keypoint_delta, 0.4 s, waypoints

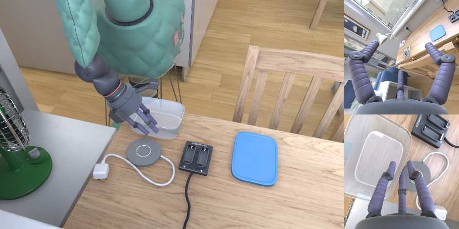R -60 582 539, 56 83 -6, 55 -42 -72, 30. L 370 270 916, 2 7 -100, -93 38 1, 102. Camera 631, 0 70 71, 100 0 0

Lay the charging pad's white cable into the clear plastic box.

R504460495500500497496504504 L500500499500500501500500501
